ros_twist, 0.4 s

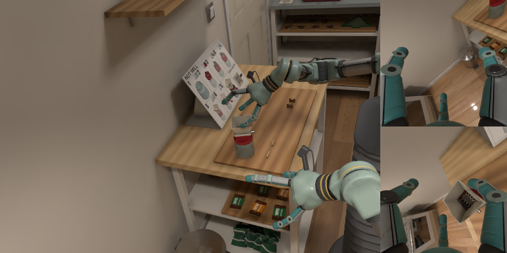R 619 35 226, 72 31 -62, -56 -25 -79, 108, tips 0 -63 147, 54 30 147, -54 30 147. L 362 433 282, 84 -13 -52, -21 -97 -9, 142, tips 0 82 147, 71 -41 147, -71 -41 147. Base. Camera 147 1037 986, 46 -67 -58, -87 -45 -18

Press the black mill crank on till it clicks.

right_twist: {linear: {x: 0.000, y: -0.005, z: 0.001}, angular: {x: 0.05, y: 0.03, z: -0.04}}
right_gripper: {position: 0.106}
right_thumb: {thumb_x: 0.000, thumb_y: 0.011, thumb_z: 0.000}
right_index: {index_x: -0.008, index_y: -0.004, index_z: 0.000}
right_middle: {middle_x: 0.009, middle_y: -0.004, middle_z: 0.000}
left_twist: {linear: {x: 0.001, y: 0.001, z: -0.001}, angular: {x: 0.00, y: 0.00, z: 0.00}}
left_gripper: {position: 0.142}
left_thumb: {thumb_x: 0.000, thumb_y: -0.010, thumb_z: 0.000}
left_index: {index_x: -0.009, index_y: 0.005, index_z: 0.000}
left_middle: {middle_x: 0.009, middle_y: 0.005, middle_z: 0.000}
cmd_vel: {linear: {x: 0.000, y: 0.000}, angular: {z: 0.000}}
